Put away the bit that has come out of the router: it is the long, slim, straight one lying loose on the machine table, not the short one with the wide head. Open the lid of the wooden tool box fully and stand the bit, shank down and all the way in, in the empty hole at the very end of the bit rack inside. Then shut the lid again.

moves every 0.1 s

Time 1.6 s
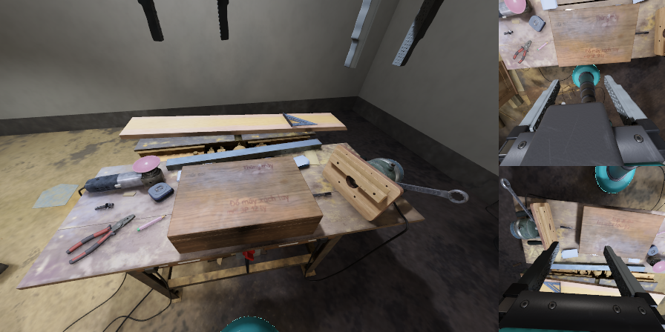C543 R553517328500600499401500484080e582476271 L479508324500600499599500516080e451469267

R500500500500500500491
R500503500501498500500
R501508499502495500486
R503516499503490500500
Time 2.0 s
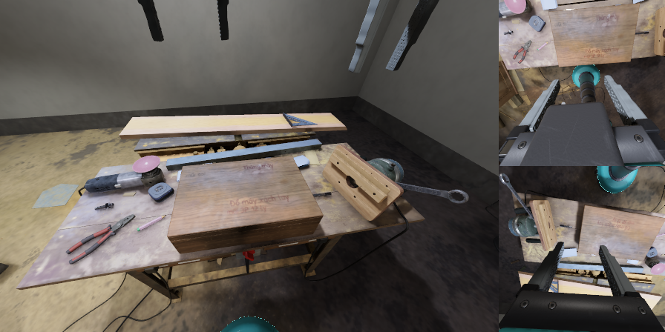C543 R553519328500600501402501479063e584477271 L479508324500600499599500516080e451469267

R505525498504484500491
R506533498506478500500
R508539497508474499490
R508543497508473499500
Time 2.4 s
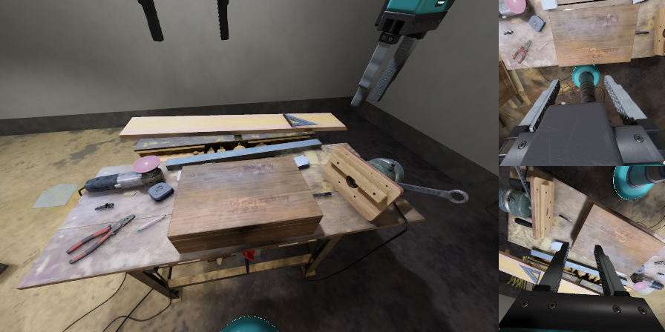C543 R556535326499599511415505448044e594485267 L479508324500600499599500516080e450469267

R507545497508472499491
R507545496508471499500
R508544496508471500491
R508544496508472500500
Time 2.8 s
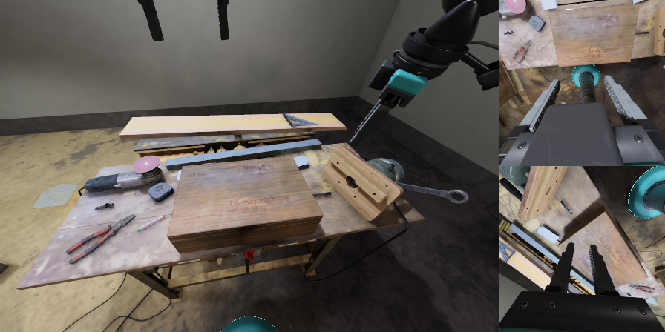C543 R559554325492597521445513418027e606502263 L479508324500600499599500516080e450469267

R507545496508472499490
R506545496508471499500
R507545495508471499491
R507545494509471499500
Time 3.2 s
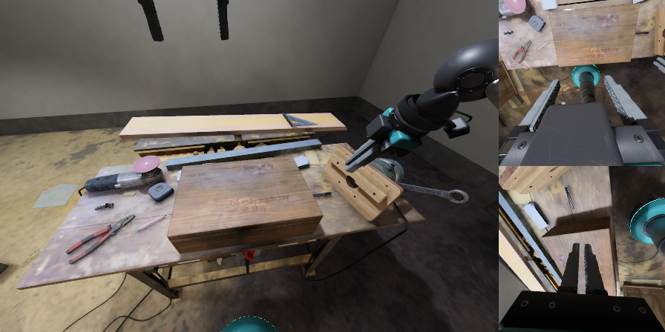C543 R561574323482594528484525405008e613525256 L479508324500600499599500516080e450469267

R507545494508471499492e502558476
R507545494508471499500e497547476
R507545494508471499500e496538474
R505543494508473499500
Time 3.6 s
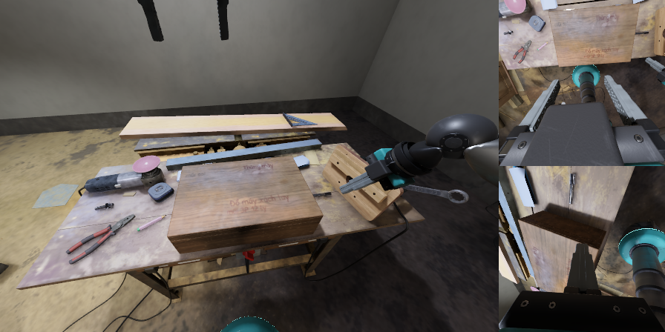C543 R563593320470591529525537410000e613547245 L479508324500600499599500516080e450469267

R502541495507477499500
R499537496505482499500
R496534496504487499500
R493528497503493500500
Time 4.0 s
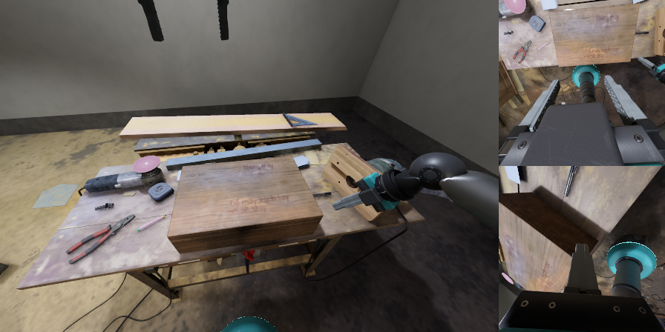C543 R562609318464589528546543422000e611554240 L479508324500600499599500516080e450469267

R491521498501497500500
R493514499
R495509500
R497505500
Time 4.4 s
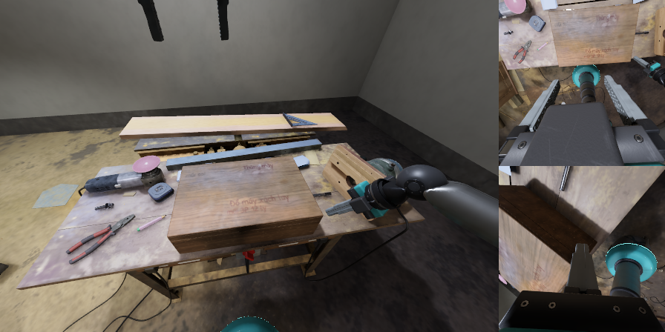C543 R559614318463589527547543423000e610555241 L479508324500600499599500516080e451469267

R499502500
hold
R500500500
hold
Re497507498
Re491521494
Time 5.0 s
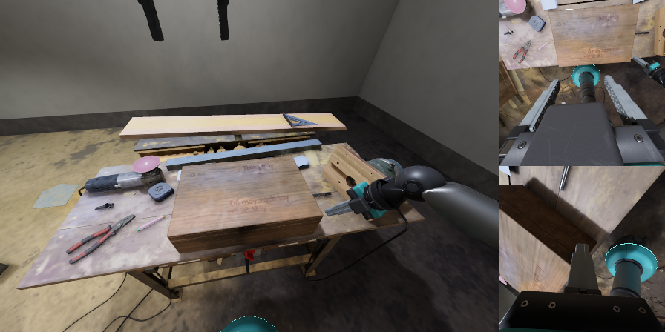C543 R559614318463589527547543423000e610556241 L479508324500600499599500516080e450469267

R500500500e486530493
R500501499e483532494
Re481531495
Re479530497
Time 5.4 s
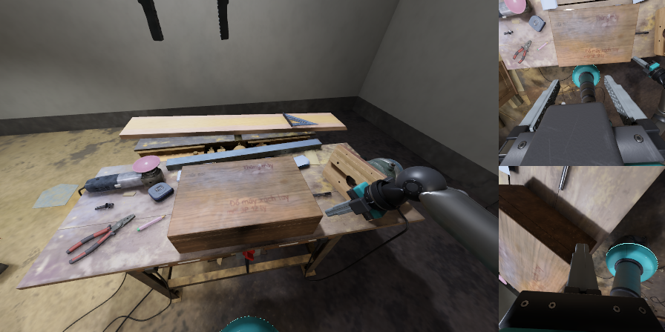C543 R559614318463589528547543423000e603569238 L479508324500600499599500516080e451469267

Re477529499
R500500499e477526500
Re485516501
hold
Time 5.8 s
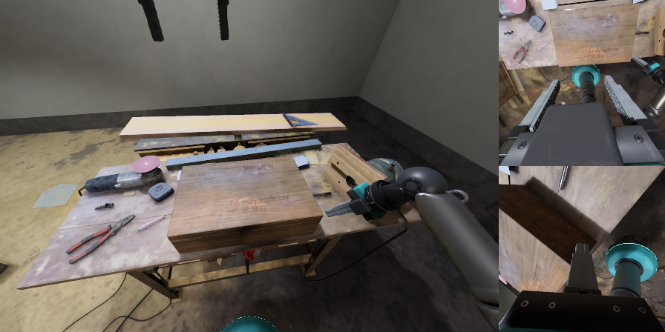C543 R559614318463589528547543423000e594580238 L479508324500600499599500516080e451469267

hold
hold
R496500500499501500500
R489499499
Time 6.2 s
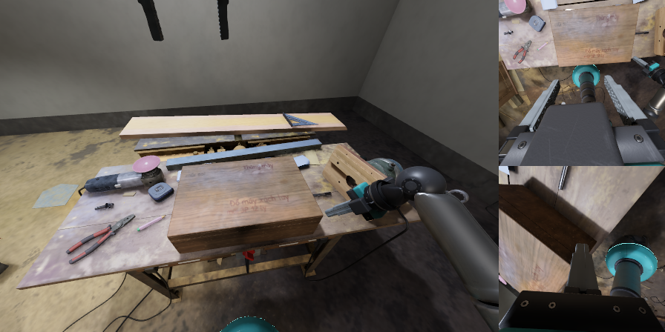C543 R559614318464589527546543422000e594580238 L479508324500600499599500516080e451469267

R487498498
R491499498
R495500499
R496500500
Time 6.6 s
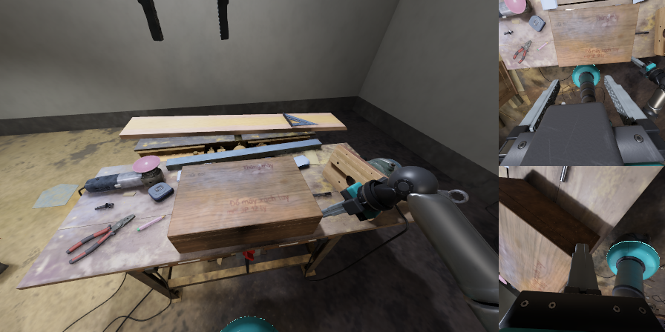C543 R555614317464589527546543422000e593581239 L479508324500600499599500516080e451469267

R496500500
R495500500
hold
hold
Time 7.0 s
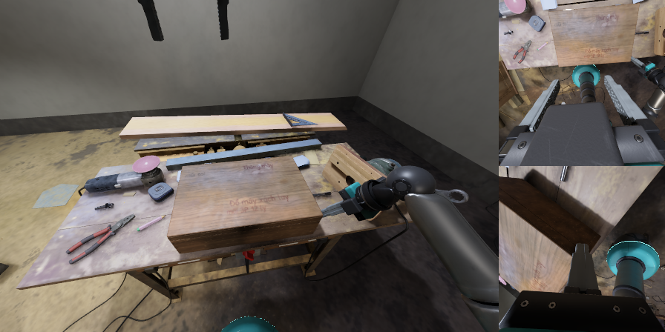C543 R554614317465589527546542422000e593581239 L479508324500600499599500516080e450469267

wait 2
R495499500
R495497500501499502500
R495492500502499502500
R495485500503499502500
R495478502505499502500
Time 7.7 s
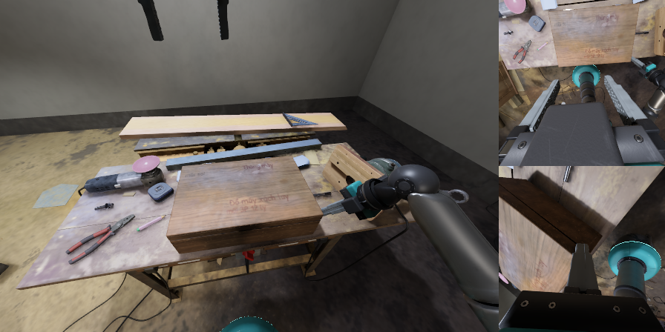C543 R554611317464589529546544423000e593580239 L479508324500600499599500516080e450469267

R495473503506499502500
R494467506507499502500
R494462509509499503500
R493458514510499503500
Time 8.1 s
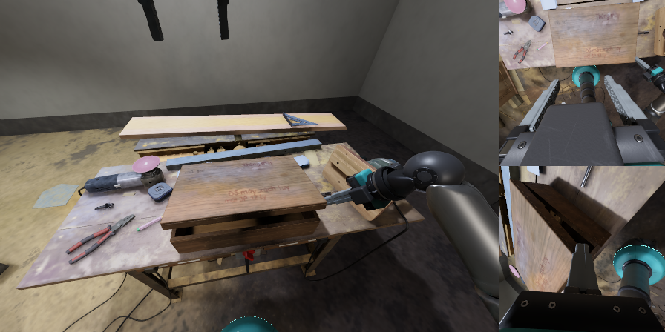C543 R553598320463585538546552428000e595578241 L479508324500600499599500516080e450469267

R492456518511499503500
R492455522511499503500
R492456525512499503500
R491459529512499503500
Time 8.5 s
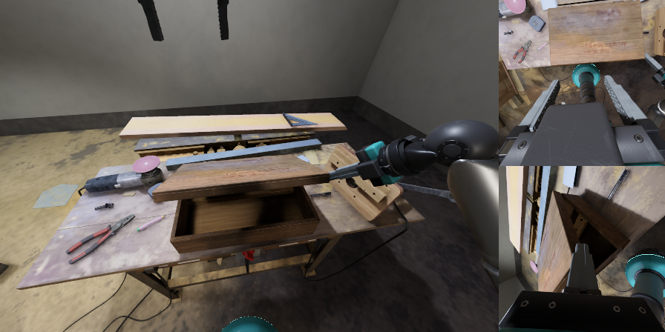C543 R552581328462578550545563436000e598574249 L479508324500600499599500516080e450469267

R491461531511500503500
R491464534511500503500
R490466536511499503500
R490470538511499503500
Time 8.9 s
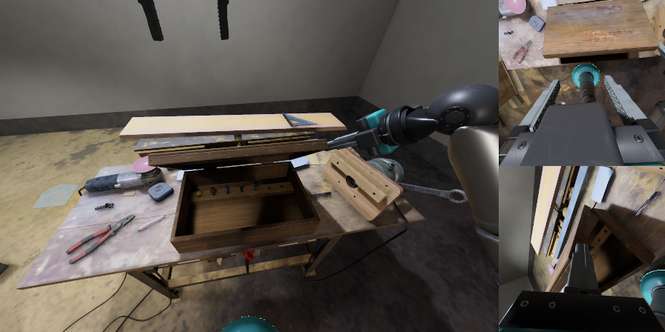C543 R550566343460569561543573446000e599568261 L479508324500600500599500516080e450469267

R490472540512499503500
R490476542512499502500
R489479544512499502500
R489483545511499503500
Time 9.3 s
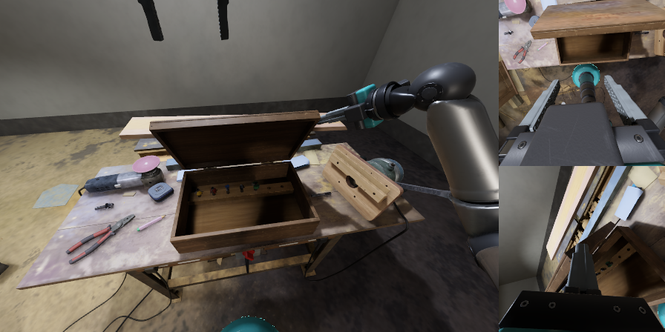C543 R548556361459557571541581458000e596564272 L479508324500600500599500516080e450469267

R489486545511499503500
R489490546512499502500
R489494546512499502500
R489498545511499502500
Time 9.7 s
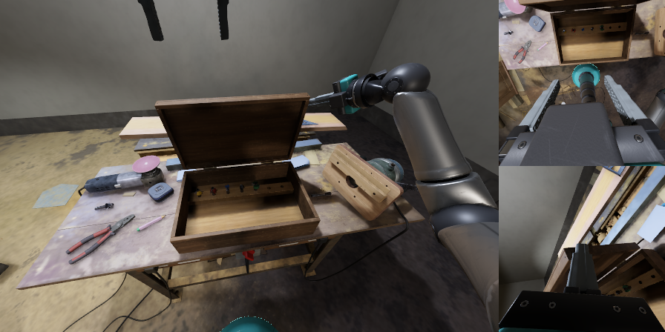C543 R545552380458545579539588472000e588565281 L479508324500600500599500516080e450469267

R489501544510499502500
R489503539509499501500
R490505532508499501500
R491505524506499501500
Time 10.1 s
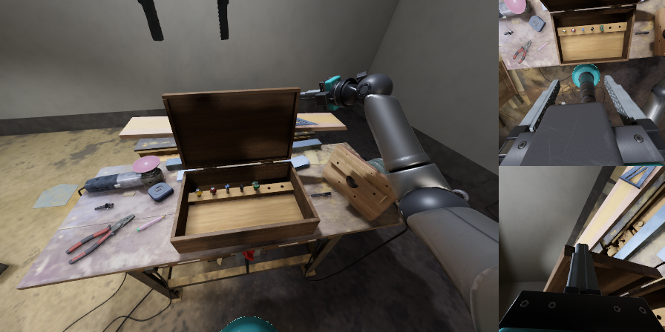C543 R542553397457534584538591483000e579565288 L479508324500600499599500516080e450469267

R492504516504499501500
R493502509503499500500
hold
hold
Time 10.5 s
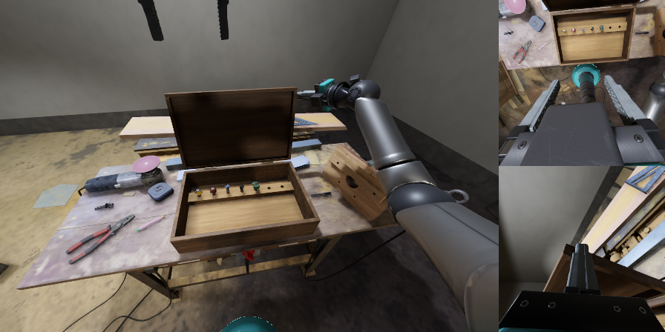C543 R542555403457530585538592487000e576565290 L479508324500600499599500516080e450469267

R495499499
hold
R500499499498500500500
R502499498494500500500
R508500495489501499510
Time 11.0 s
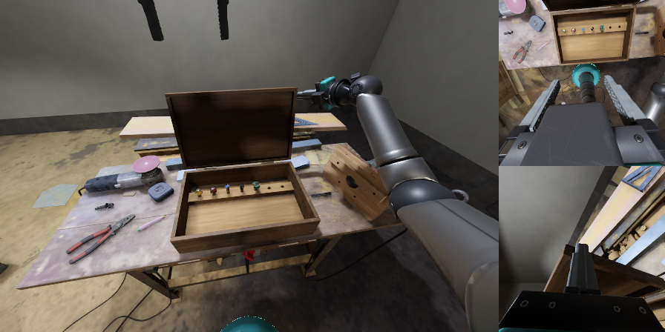C543 R543554402458535583538591481000e577563291 L479508324500600499599500516080e451469267

R516503491482503497507
R524511484477506495508
R526520476473509494500
R524530468472511494511
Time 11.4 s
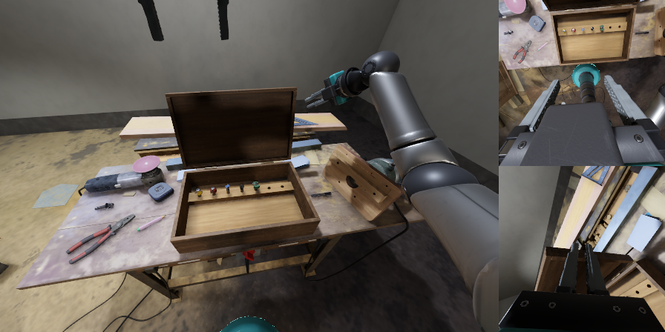C543 R552561394470565570540575448016e580555294 L479508324500600499599500516080e451469267

R523536463472512493500
R521541459473512492506
R521543458474512491500
R521546456476513491507
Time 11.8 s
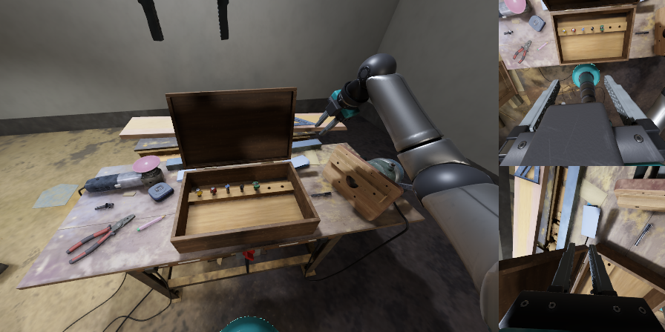C543 R562579377489590543534544417028e583554292 L479508324500600499599500516080e451469267

R522548456478514490500
R521549457480513489500
R519549460482512490500
R516551466485511491500
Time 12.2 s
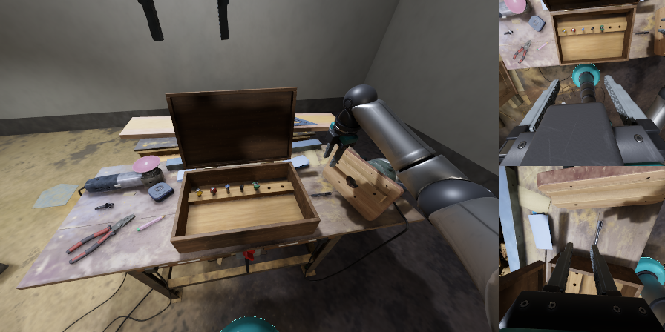C543 R571600359510598516521514403031e586559288 L479508324500600499599500516080e451469267

R511552476488508493500
R506552486491506496500
R502551494494504498500
R500547497497502499500
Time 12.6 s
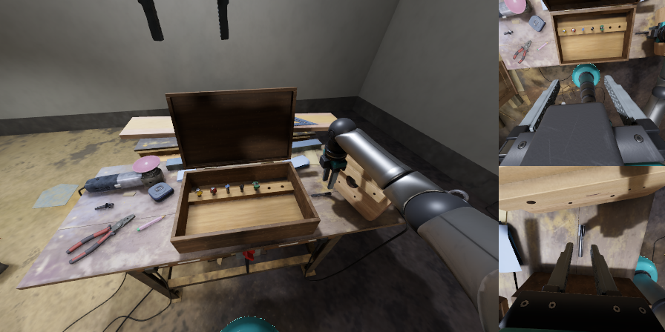C543 R573622353516599503513501401031e582566286 L479508324500600499599500516080e451469267

R500539499498500499500
R500528500499500499500
R499517501
R500508500
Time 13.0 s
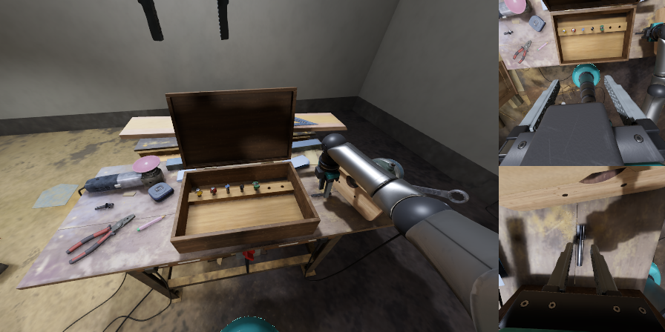C543 R573633353517599502513500401031e579569286 L479508324500600499599500516080e451469267

hold
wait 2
R500500500
R500501500500499500500
R499503501500497500500
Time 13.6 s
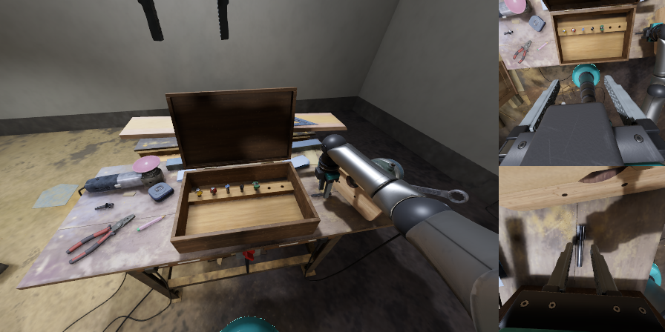C543 R573633353517599502514500401031e579569286 L479508324500600499599500516080e451469267

R499505501500496500500
R500505500
R500506500
R500506500
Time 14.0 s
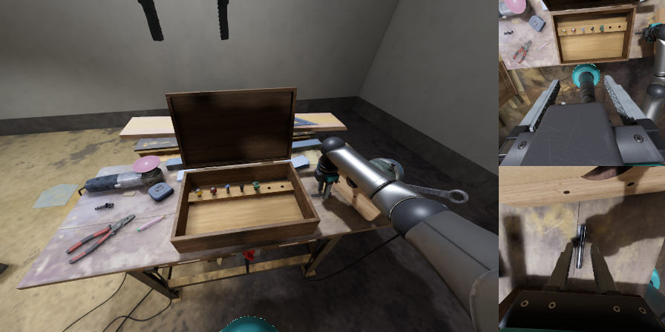C543 R573636353517599503517500401031e578570286 L479508324500600499599500516080e451469267

R500505500
R500504500
R500503500
R500502500
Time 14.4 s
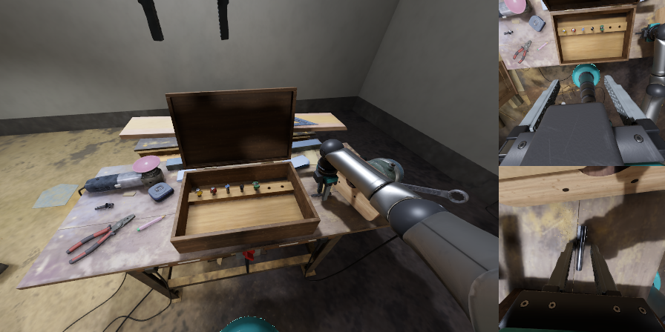C543 R573637353517599503517500401031e577570286 L479508324500600499599500516080e451469267

R500503500
R500503500
R500500500
hold
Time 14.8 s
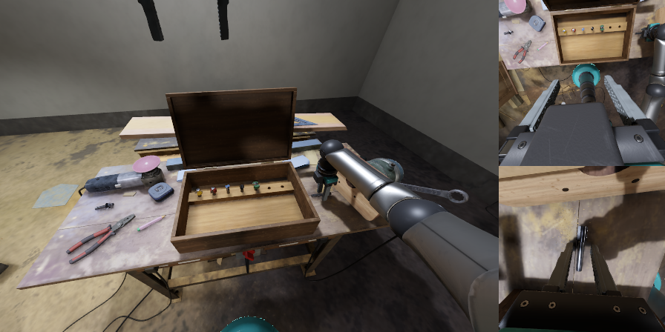C543 R573638353517599503517500401031e577570286 L479508324500600499599500516080e451469267

hold
hold
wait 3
R500499500500500499469
hold
